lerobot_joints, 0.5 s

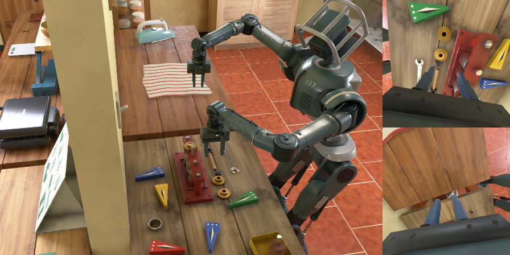R joints 122 51 -125 87 -71 82 126, 505 -335 220, 1 0 -100, -99 13 -1, 28. L joints 84 28 -80 81 83 -96 -37, 529 129 160, 0 1 -100, 100 0 0, 55. Torso joints 408. Base. Camera 875 1459 1269, -15 -80 -58, -98 18 1
{"right_j1.pos": 121.6, "right_j2.pos": 51.1, "right_j3.pos": -124.8, "right_j4.pos": 87.0, "right_j5.pos": -70.6, "right_j6.pos": 82.0, "right_j7.pos": 125.9, "right_grip.pos": 26, "left_j1.pos": 84.2, "left_j2.pos": 27.5, "left_j3.pos": -80.2, "left_j4.pos": 81.5, "left_j5.pos": 83.3, "left_j6.pos": -96.4, "left_j7.pos": -36.9, "left_grip.pos": 50, "t1.pos": 407.8, "forward.pos": 0.0, "left.pos": 0.0, "turn_left.pos": 0.0}

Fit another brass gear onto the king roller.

{"right_j1.pos": 121.6, "right_j2.pos": 51.1, "right_j3.pos": -124.8, "right_j4.pos": 87.0, "right_j5.pos": -70.6, "right_j6.pos": 82.0, "right_j7.pos": 125.9, "right_grip.pos": 26, "left_j1.pos": 80.1, "left_j2.pos": 29.2, "left_j3.pos": -81.4, "left_j4.pos": 84.5, "left_j5.pos": 80.5, "left_j6.pos": -93.0, "left_j7.pos": -35.6, "left_grip.pos": 41, "t1.pos": 407.8, "forward.pos": 0.1, "left.pos": 0.0, "turn_left.pos": 0.0}
